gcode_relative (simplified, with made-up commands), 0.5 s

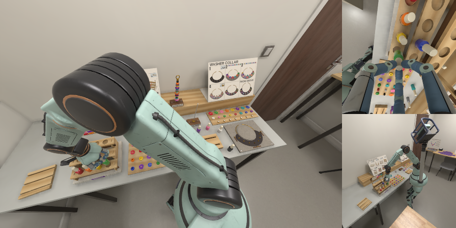R 426 273 965, 9 -7 -99, 72 -68 12, 11, tips 0 -14 145, 12 7 145, -11 6 145. Base. Head -43 49. Camera 27 156 1557, 48 -45 -75, -68 -73 0

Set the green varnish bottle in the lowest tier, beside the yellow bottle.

G91 G1 X0.1 Y-0.5 Z-14.0 A1.0 B1.0 C0.1 S0.0
